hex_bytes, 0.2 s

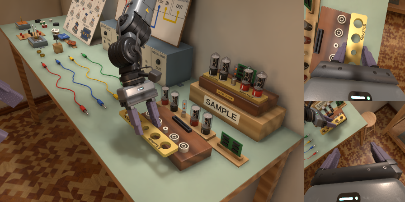R -245 249 340, 63 76 14, 19 2 -98, 94. L -12 436 545, 28 87 -39, -81 0 -58, 48. Base. Camera 1381, 0 54 84, 100 0 0

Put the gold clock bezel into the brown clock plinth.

80080080080080080000085061982B7B8802883996800800800
